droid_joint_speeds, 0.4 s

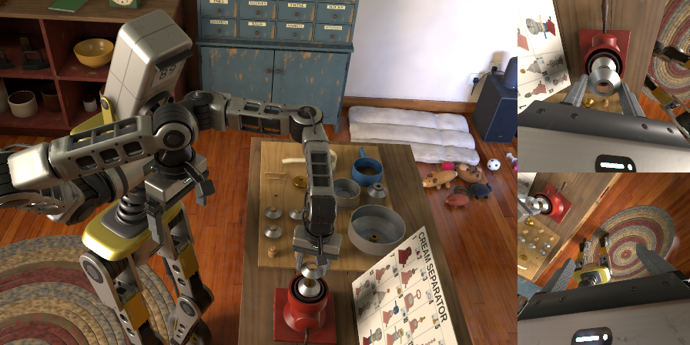R joints 158 35 -122 90 -39 105 -134, 354 -193 1330, 0 0 -100, 0 -100 0, 110. L joints 94 24 -99 80 -85 84 -14, 509 103 998, 0 0 -100, -94 -35 0, 56. Torso joints 466. Base. Camera 840 -676 2036, -41 63 -66, 82 57 4

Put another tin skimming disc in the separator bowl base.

[0.00, 0.00, 0.00, 0.00, 0.00, 0.00, 0.00, 0.00, -0.12, -0.02, -0.05, -0.03, -0.08, -0.11, 0.00, 0.51, 0.000, 0.000, 0.000, 0.000]
